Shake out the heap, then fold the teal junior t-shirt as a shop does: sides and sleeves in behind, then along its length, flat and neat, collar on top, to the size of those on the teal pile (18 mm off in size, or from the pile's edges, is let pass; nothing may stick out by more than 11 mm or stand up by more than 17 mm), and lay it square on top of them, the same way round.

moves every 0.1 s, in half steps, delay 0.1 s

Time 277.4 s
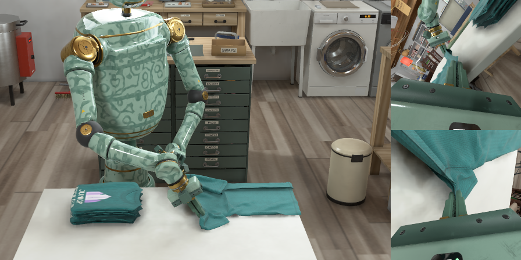C523 R506752659554584501584446501003e412688684 L482748722502499400460592498003e504705831

R496508499501500488500 L494518500499500471500
R494508498501500488500 L493516502501500471500
R494510498499500489500 L494516500501500473500
R496508499499500489500 L496514501500500475500
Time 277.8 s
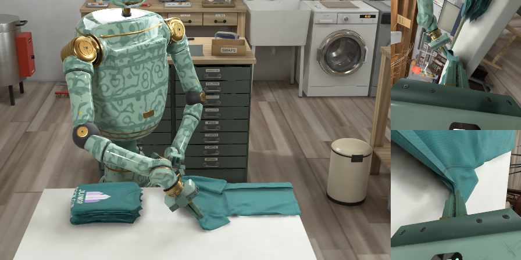C523 R506754658561579501579439501003e409690685 L480752722502498400481598498003e501706829

R498504499
L499502502501500496500
hold
L500500500
hold
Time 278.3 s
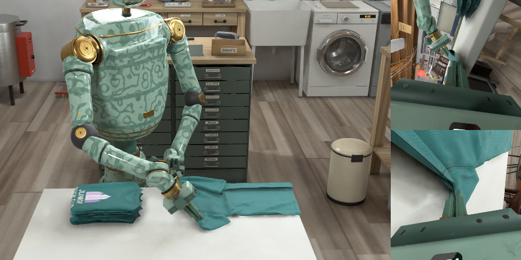C523 R505755658564577501577436501003e407691686 L480754722502498400489599498003e500706828

hold
R496500501501500498500 L498498501501500498500
R494500500501500496500 L496500501
R490500499500500494500 L494500500499500498500
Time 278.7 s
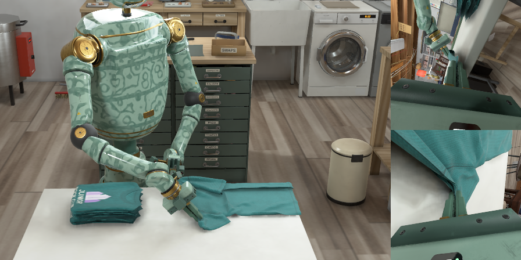C523 R504755658565576501576435501003e406691686 L480754722502499400490599498003e500706828

R488500499500500492500 L494500500
R487500501500500492500 L494500500501500498500
R487500501500500494500 L492500500501500496500
R488498499500502494500 L492500500
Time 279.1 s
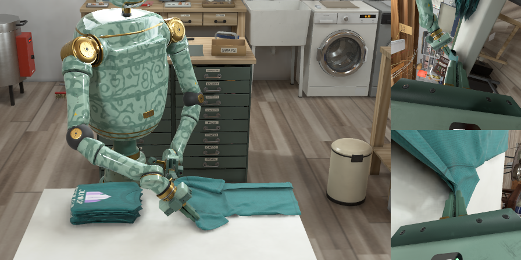C523 R502755658569572501572431501003e402692686 L478754722502498400492600498003e499707828

R488500499502500494500 L494502500
R490500499502500494500 L496502501501502498500
R492500500499500496500 L496500501
hold
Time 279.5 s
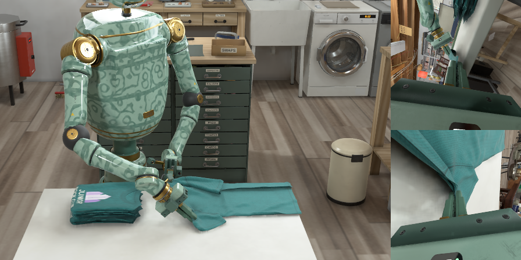C523 R500755658571570501570429501003e400692687 L477754722501498400493600498003e498707827

R498500501501500498500
R500498500
hold
hold
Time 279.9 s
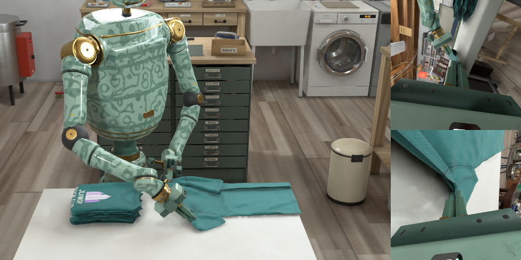C523 R500755658572569501569428501003e399693687 L477754722501499400493600498003e498707827

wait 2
R506498502500500500510 L499494502500500500510
R510496501500500500514 L499490502500500500513
R510494501 L500490500
R506494502500500500509 L500492500500500500508
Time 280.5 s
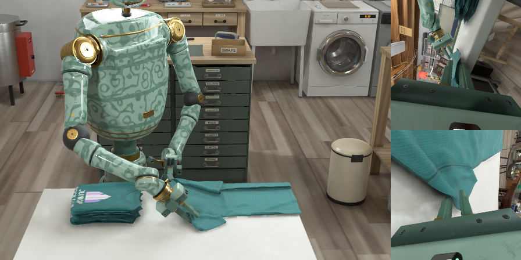C523 R501754658572569501569428501017e401692687 L477753722501499400493600499016e499707828

R502492501 L498492499
R500492500 L498494499
R494488500 L494496500
R487486501500500500503 L485498500
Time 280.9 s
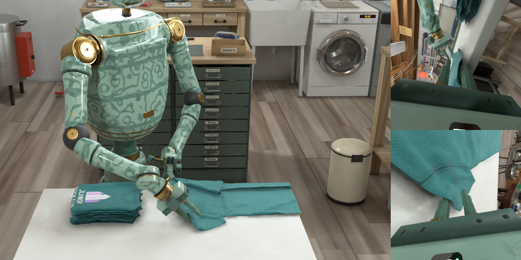C523 R501753658572569501569428501026e400692687 L477752722501499400493600499024e499706829

R477484500 L477498502
R471482501 L470498503498500499503
R468478498 L473498501
R468478498500500500503 L479498501500500500503
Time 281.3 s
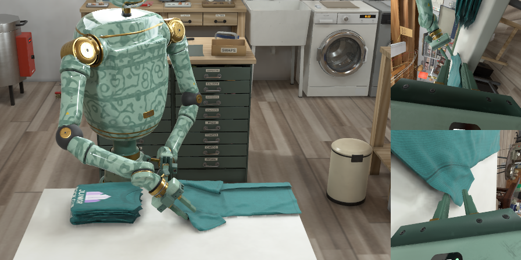C523 R496749658572569501569428501029e393690685 L471751723501498400493600498027e496708829

R473476499 L489492503501500502500
R483476502 L493482502500500508504
R491476502 L498472501500500515500e513496512
R496476499499502502500 L499464502499500518503e517494515
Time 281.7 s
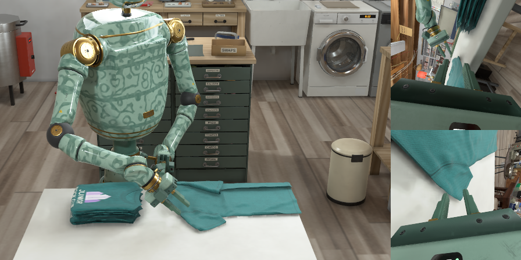C523 R492745658572569501569428501032e388689683 L470749723501498400489599498033e496708830

R500474500501502504500 L499460502499500520500
R501474502502502507504 L499462502499500520500
R499474504502504509500 L502464501498500522500
R499474504502506509500 L504468499498498522503
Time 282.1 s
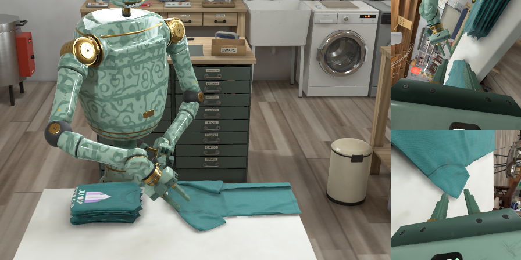C523 R491739658569572500572431499036e387686681 L470741723501498400474597498036e499706834

R499474502503508511500 L508468500500498523500
R501472502505508514503 L513468499500500523500
R501472504504510516500 L519470499498500522500
R501470504504510517500 L523470498498500524503
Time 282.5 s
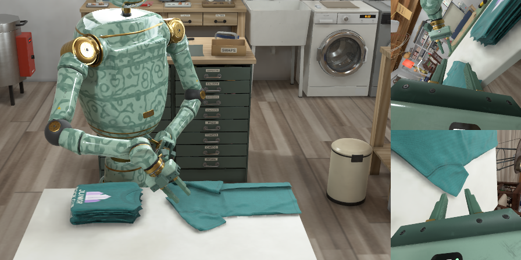C523 R491734659563578498578437493039e388684679 L472734723502499400458591498039e501706837

R502470507505510520500 L527470499500500525500
R504468507505512520500 L532470498499500527500
R504470507505514522500 L536472497499500527500
R504468509506514524504 L538472497499500529504
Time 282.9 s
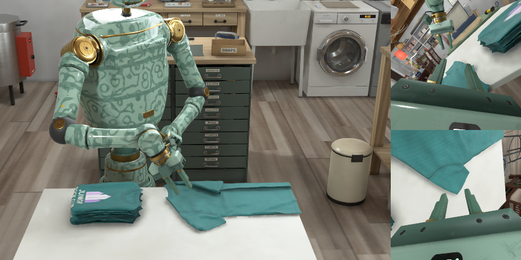C523 R492727660551586496584449484039e393681676 L478728723502499400442581498042e505704839

R506466510508514525500 L540472496499500529500
R508466508508514527500 L544472497498498531500
R510464509507516529500 L549472496500498531500
R510462511507518529500 L547474496501500529500
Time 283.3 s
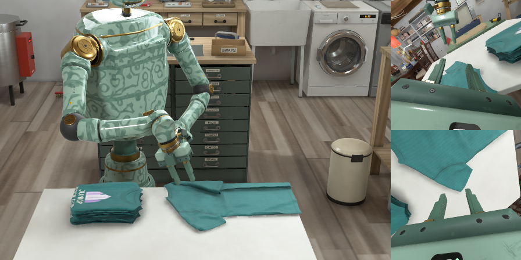C523 R494720662531595496590469470043e406675672 L488722722503499400423564497046e511700842

R512462511507518531500 L530484497499500518500
R513462512506518533504
R515458512508518533500
R515460512507518531500 L500498500500500500500
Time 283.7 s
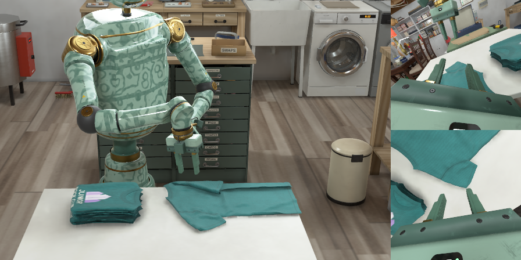C523 R496713664512599498590489458047e417669671 L492720721503499400418558497046e513699842

R510474509503512519500
R503490503
L498500501
hold
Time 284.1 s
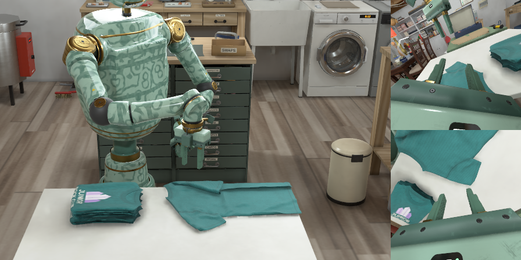C523 R498709665500600500587500451047e427663671 L492720721503499400418557497046e513699842

hold
hold
hold
hold
L502498499499498502500
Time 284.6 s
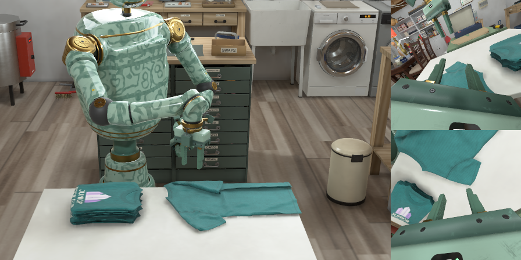C523 R498709665500600500587500451047e427663671 L492720721503499400418557497046e513699842

L509496498498496506500e505498497
L517494496499494512500e510496494
L528490495499492518500e512494495
L539488494498488524500e512494495
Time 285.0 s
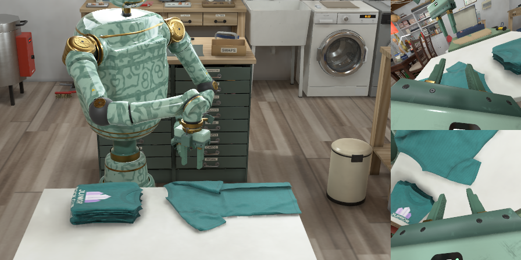C523 R498709665500600500587500451047e427663671 L495719721506499400415552494046e514699842

L550486492496484530500e512494493
L558484492497480534500e515492491
L566484492498476541500e517490490
L574484494496472547500e519488489
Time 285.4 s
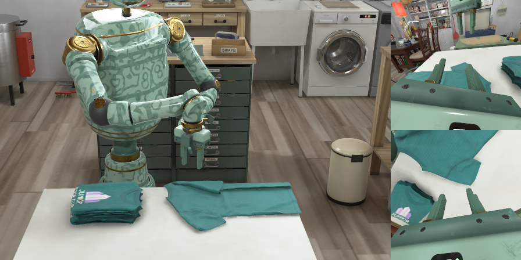C523 R498708665500600500587500451047e427663671 L506716719518500402406531483046e517697840

L577488497495470552500e519488489
L581490500494468554500e522486487
L582494503495466559500e524484486
L581498506495464561500e524482486
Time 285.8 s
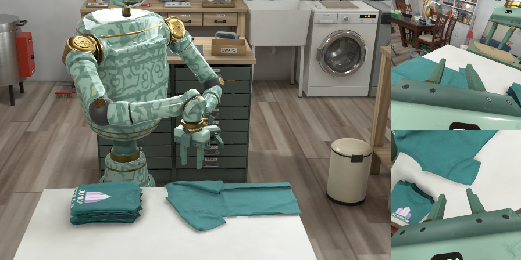C523 R498709665500600500587500451047e427663671 L523714718538507408408493462046e522694838

L578504512494462563500e525480484
L572508517496458565500e527478484
L565512521498458565500e527476484
L556514525499458566500e527476484
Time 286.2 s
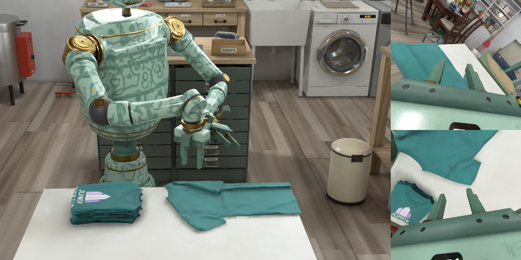C523 R498709665500600500587500451047e427663671 L539715721554526420435452440046e527690835

L544516528500456564500e527474484
L529516530502456563500e527472482
L518514534505458561500e527470484
L507512537507460560500e526470486
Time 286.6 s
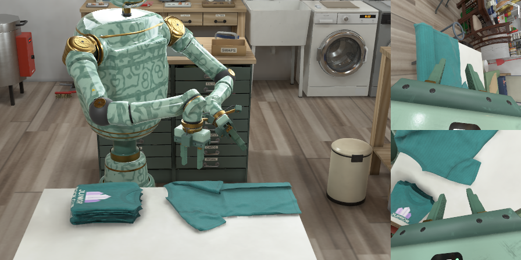C523 R498709665500600500587500451047e427663671 L548718728557557440490433427046e534683831

L496508538508460556500e524470488
L486502540511462552500e522468485
L477498540514466549500e522468487
L469492540515468547500e522468487
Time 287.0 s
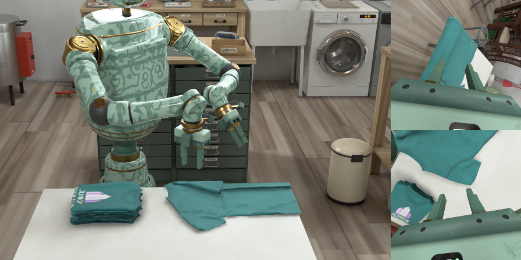C523 R498708665500600500587500451047e427663671 L546719735546578457531441426046e538678829

L465486539518470544500e519470489
L465480540519474538500e517470490
L463476538518478534500
L463472538519482532500
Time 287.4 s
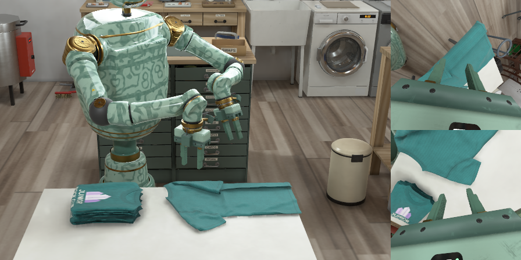C523 R498709665500600500587500451047e427663671 L538715744525594477562466430046e543670827

L466470535518486527500
L469472533517488523500e512476495
L470472529515490520500e510482494
L473472526514492518500e507482496
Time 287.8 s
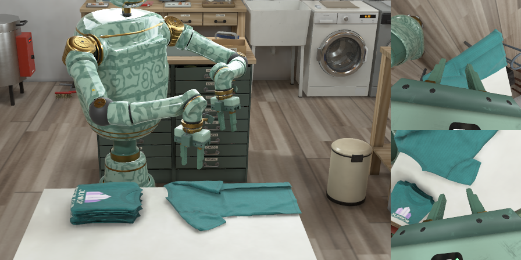C523 R498709665500600500587500451047e427663671 L533710750512599489572484433046e545666826

L477476523512494516500e507484496
L482480520512496511500e505486497
L485484517508496508500e505490497
L489484512505498505500e502490499
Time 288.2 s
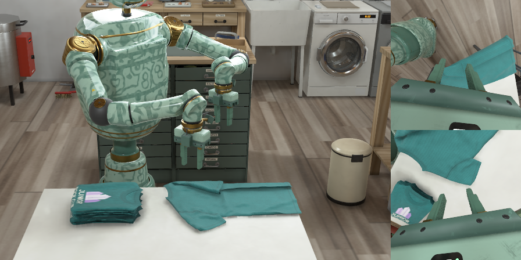C523 R498708665500600500587500451047e427663671 L528705755503600498576497435046e547662826

L492492508503498505500e502496501
L497496503
L499500502502500501500
hold
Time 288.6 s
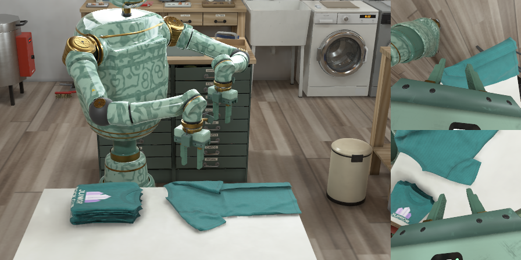C523 R498709665500600500587500451047e427663671 L527704756500600499577500436046e547661826

hold
hold
B502503497
B504507492
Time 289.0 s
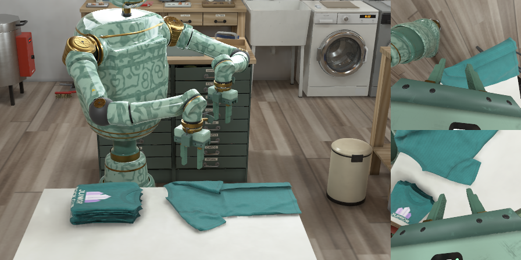C523 R498709665500600500587500451047e427663671 L527704756500600500577500436046e547661825

B507511485
L502500501 B510516480
B513520474
B515524469
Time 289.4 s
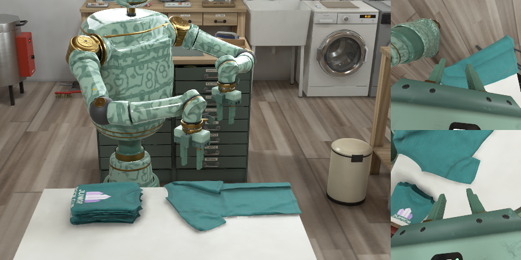C523 R498708663500600500584500446047e428663674 L532704753500600500573500431046e557661821

B518528464
B520531460
B522534456
B524537452
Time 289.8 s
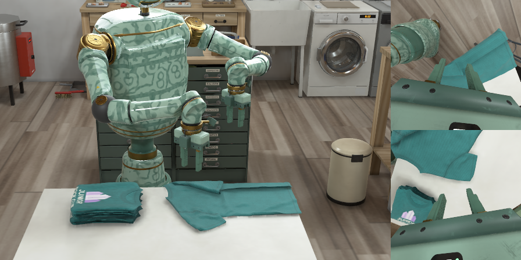C523 R497708661500600500579500438047e428663677 L541704746500600500566500424046e569661813

B526539449
B528541446
B529543444
B529544443
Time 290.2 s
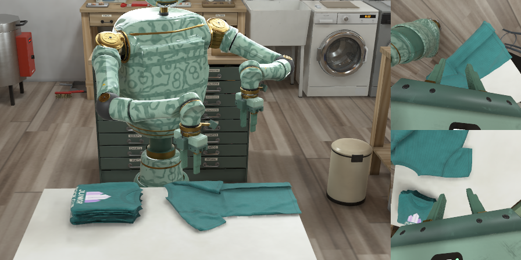C523 R496709656500600500567500425047e431663685 L554704733500600500551500414046e595661791

B530545442
B530545442
B530544442
B529544443
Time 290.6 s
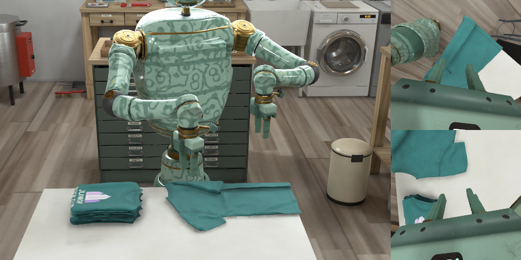C523 R495708653500600500555500416047e434663690 L563704720500600500538500407046e610661774

B529543444
B528541446
B526539448
B524537452
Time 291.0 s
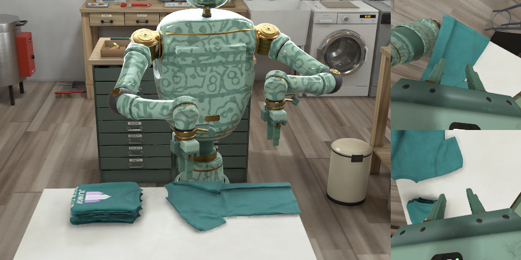C523 R492709648500600500538500408047e440663697 L571704702500600500520500402046e629661744

B522535456
B521532460
B518528464
B516524469
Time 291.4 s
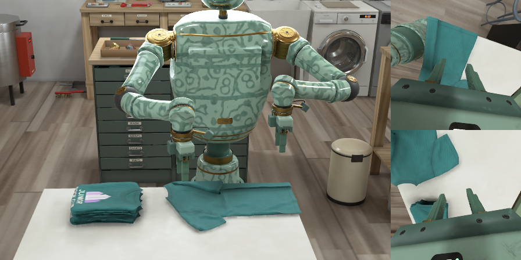C523 R490709646500600500527500404047e444663701 L575704689500600500508500400046e638661724

B513520474
B510516479
B507512485
B504507491
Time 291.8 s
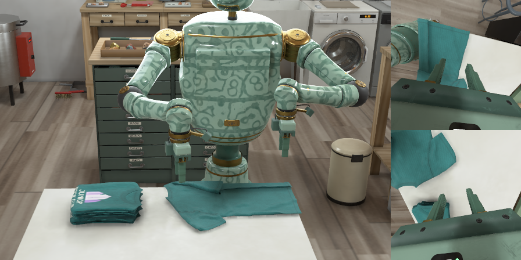C523 R488709645500600500521500402047e446663702 L576704683500600500502500400046e641661713

hold
hold
hold
hold
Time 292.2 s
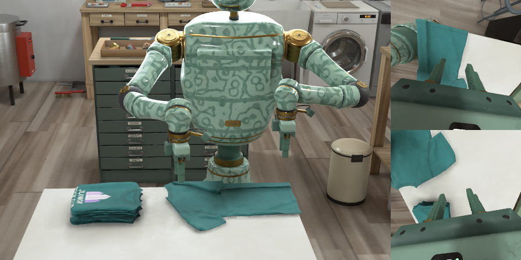C523 R488709645500600500520500402047e446663702 L576704682500600500501500400046e641661712

hold
hold
hold
R503502511 L502504507500508500500
R509504523500502500500 L506508510500516500500
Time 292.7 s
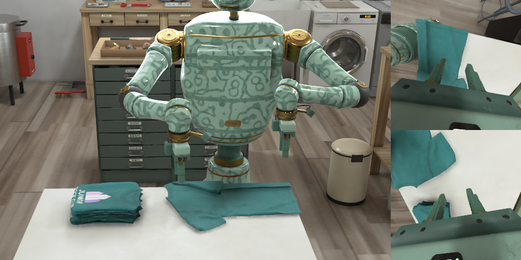C523 R488709645500600500520500402047e446663702 L576704682500600500501500400046e641661712

R511506530500504500500 L507510514500522500500
R514508535500504500500 L508512517500526500500
R513510536500504500500 L508514517500528500500
R515510539500504500500 L510516519500530500500
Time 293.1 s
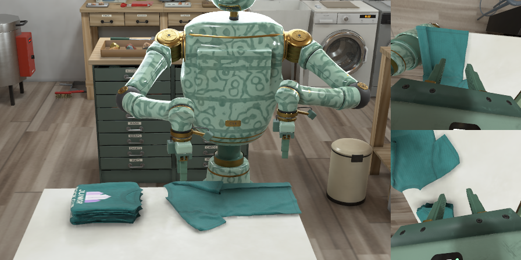C523 R490710650500600499518499402047e444664704 L577706685500600500486500401046e643663714

R516510543500504500500 L510516519500532500500
R517510546502504501500 L511518521500534500500
R519512548502504501500 L511518521500536500500e509524523
R519512548500506500500 L510518523500538500500e508526525
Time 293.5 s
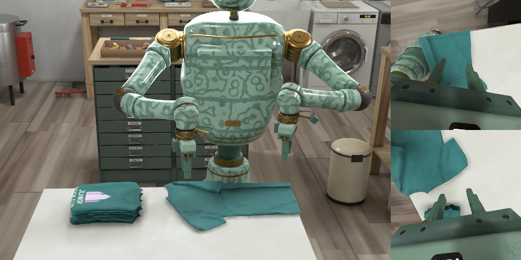C523 R493712659500600499515499401047e441666707 L580710688500600500464500407046e645666718

R518512550500506500500 L510520523500540500500
R520512551502506499500 L510520523500540500500
R521514553502504499500 L512520524500540500500
R521512553500504500500 L512520524500540500500
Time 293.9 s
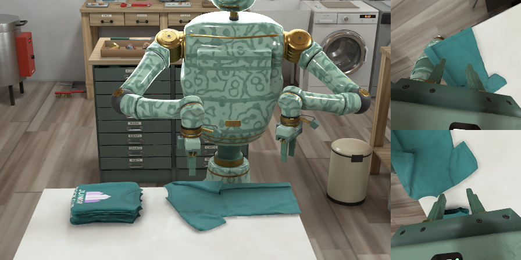C523 R498715669500600500511500401047e439668709 L582714693500600500439500421046e647671723

R519512553500506500500 L512520524500540500500
R518512550500506500500e501516511 L510520523502538501500
R518514550502504501500 L511520521500538500500
R520512549502504501500 L511520521500538500500
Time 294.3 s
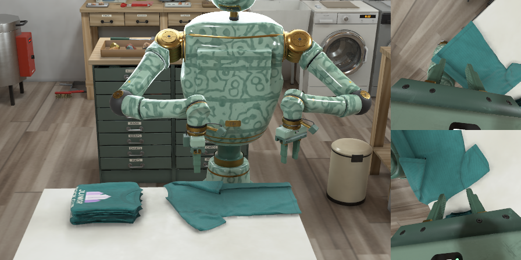C523 R502718680500600499507499400047e438670711 L584718698500600500418500442046e649674729

R519512548500506500500 L513518522500538500500e507516531
R517512546 L511518521500536500500
R516512543500504500500 L509518521500532500500
R516510541502504501500 L508516518500530500500
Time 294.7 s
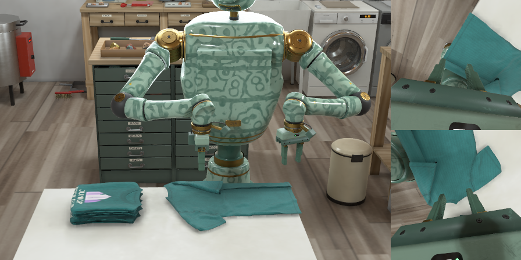C523 R506721690500600499504499400047e438673713 L587723702500600500406500467046e651677735

R515508537502504501500 L508514517500530500500
R514508535500504500500 L509514515500528500500
R513506530 L507512512500524500500
R510506525500502500500 L505508512500518500500
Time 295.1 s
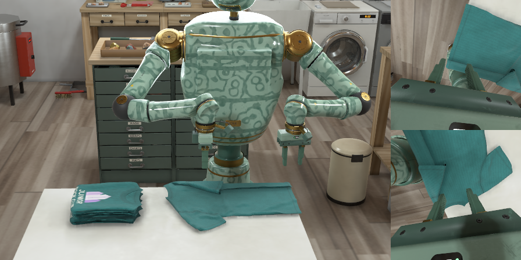C523 R510723699500600500500500400047e440675713 L589726706500600500400500490046e653679741

R506504516 L504504507500510500500
hold
hold
L500500500500500500500
